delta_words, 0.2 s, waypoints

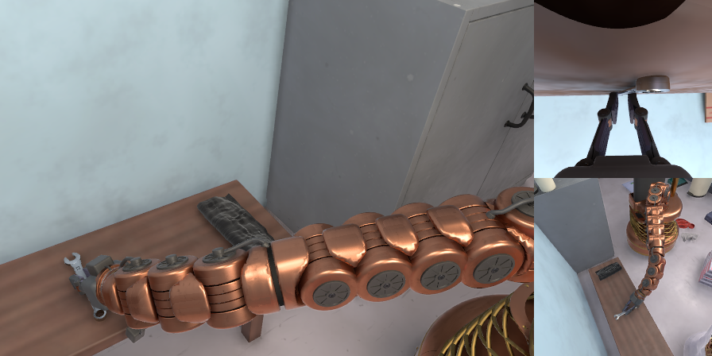R -272 680 528, -64 56 53, -64 0 -77, 16. Camera 1023, 6 62 78, 100 -9 0

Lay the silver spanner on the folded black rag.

R right 0 tipaway 0 close 7
